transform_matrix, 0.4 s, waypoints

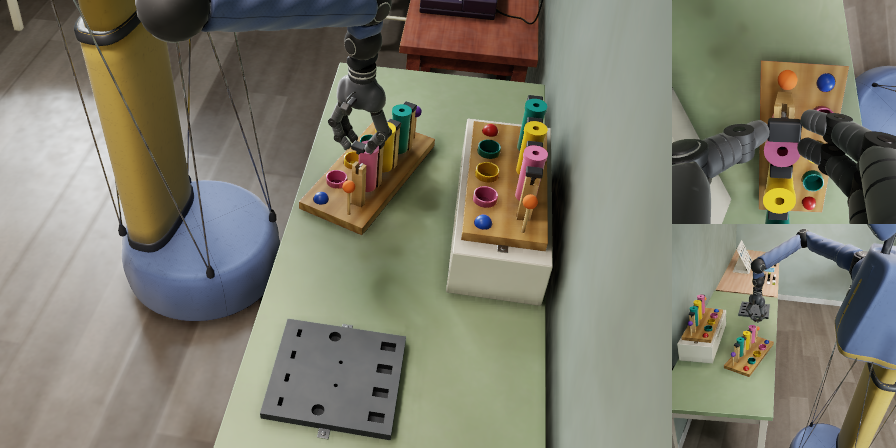R 656 -359 219, 0 0 -100, -97 25 0, 29, tips 0 -26 176, 15 25 178, -15 25 178. Base. Camera 999 -1730 1353, -20 68 -70, 96 28 1
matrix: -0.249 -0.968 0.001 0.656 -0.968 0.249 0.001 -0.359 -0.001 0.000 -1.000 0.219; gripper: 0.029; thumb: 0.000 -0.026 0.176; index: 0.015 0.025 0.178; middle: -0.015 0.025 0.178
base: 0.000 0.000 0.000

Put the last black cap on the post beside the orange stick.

matrix: -0.249 -0.969 0.001 0.656 -0.969 0.249 0.003 -0.359 -0.003 0.000 -1.000 0.213; gripper: 0.014; thumb: 0.000 -0.019 0.174; index: 0.015 0.019 0.176; middle: -0.015 0.018 0.176
base: 0.000 0.001 0.000
